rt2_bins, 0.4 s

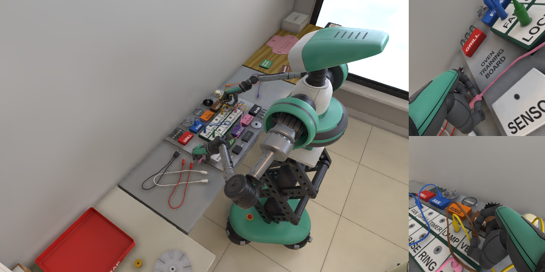R 463 -120 866, -11 65 -75, 96 27 9, 3, tips 21 33 107, 23 56 108, 7 45 63, -10 44 56, -22 42 50. L 375 288 831, 1 22 -97, -100 8 1, 2, tips 18 -34 106, 18 -57 108, 7 -45 62, -10 -43 56, -22 -42 51. Base. Camera -98 951 1942, 37 -55 -75, -83 -56 0

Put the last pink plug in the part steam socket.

0 126 128 128 93 124 128 236 127 116 133 126 144 133 128 127 137 128 125 136 128 127 133 128 129 128 128 128 128 255 128 128 128 128 128 128 128 128 128 128 128 128 128 128 128 128 128 128
